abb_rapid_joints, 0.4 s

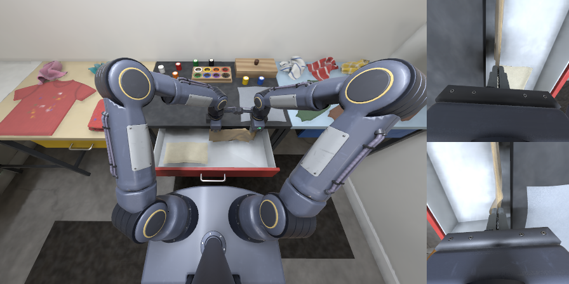R joints 1 33 5 105 -33 45 -62, 465 -201 815, 5 0 -100, 100 -1 5, 2. L joints -22 49 10 93 -35 52 -37, 466 -12 815, 5 0 -100, -100 1 -5, 2. Torso joints 427. Base. Head 0 60. Camera 40 -1 1427, 50 0 -87, 0 -100 0
T_ROB_R: MoveAbsJ [0.8,32.6,5.1,105.4,-33.5,45.0,-62.2], vmax, fine, tool0;
T_ROB_R: g_MoveTo 2.1;
T_ROB_L: MoveAbsJ [-22.3,48.9,10.1,92.7,-34.6,51.9,-36.7], vmax, fine, tool0;
T_ROB_L: g_MoveTo 1.9;
Set_torso [427.3];
Set_base [0.0,0.0,0.0];
Set_head [0.0,60.0];

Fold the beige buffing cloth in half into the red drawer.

T_ROB_R: MoveAbsJ [0.3,33.8,2.2,112.3,-37.4,37.0,-57.9], vmax, fine, tool0;
T_ROB_R: g_MoveTo 0.0;
T_ROB_L: MoveAbsJ [-23.9,50.1,7.9,99.4,-37.1,44.5,-31.7], vmax, fine, tool0;
T_ROB_L: g_MoveTo 0.0;
Set_base [0.0,0.2,0.0];
